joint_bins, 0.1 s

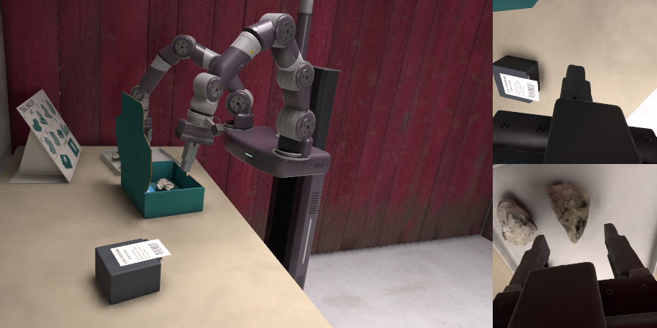R joints 37 36 20 91 0 33 49, 399 -442 73, 0 0 -100, -100 -6 0, 72. L joints 9 13 15 106 5 34 -104, 465 244 210, 21 -1 -98, -98 1 -21, 0. Torso joints 672. Base. Camera 859 1165 551, -51 -80 -30, -86 50 11

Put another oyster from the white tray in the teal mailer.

128 129 128 127 128 128 128 195 128 128 128 128 128 128 128 0 128 128 128 128
